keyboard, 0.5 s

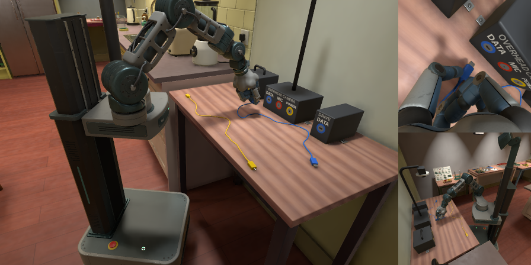R 251 420 1001, 45 87 21, 42 0 -91, 13, tips 0 -17 158, -23 0 94, 0 15 159, 16 0 122. Base. Camera 482, 1 51 86, 100 -1 0

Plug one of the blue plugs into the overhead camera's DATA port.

> d29 f1 w10 k2 e3 l3 x12
